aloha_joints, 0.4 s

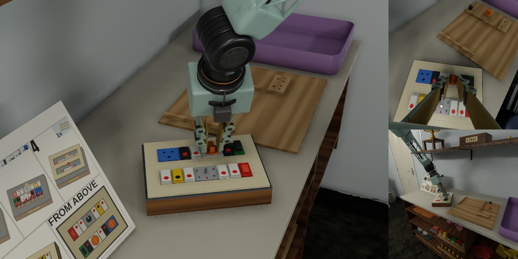R joints -11 55 86 -39 37 102, 973 57 87, 21 -34 -91, -86 -52 0, 25. Torso joints 176. Base. Camera 614 936 758, 35 -75 -56, -91 -41 -1
[-0.197, 0.968, 1.499, -0.685, 0.643, 1.773, 0.14, 0.176, 0.000, 0.000, 0.000]

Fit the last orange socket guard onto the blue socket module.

[-0.192, 0.941, 1.499, -0.655, 0.662, 1.725, 0.14, 0.176, 0.000, 0.000, 0.000]
